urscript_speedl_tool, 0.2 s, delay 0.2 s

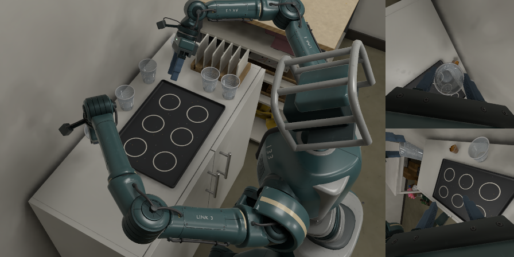R -34 989 957, -32 78 -54, -16 51 84, 61. L -254 993 734, -24 90 37, -25 -42 87, 61. Base. Camera 2002, 2 80 60, 100 -3 0

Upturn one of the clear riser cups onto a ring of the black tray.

speedl(in_tool([0.006, -0.013, 0.024, 0.30, 0.14, 0.65]), a=5) # right
rq_move(112) # right
speedl(in_tool([-0.124, 0.009, 0.030, -0.47, -0.49, -0.31]), a=5) # left
rq_move(124) # left
set_base([0.000, 0.000, 0.00])
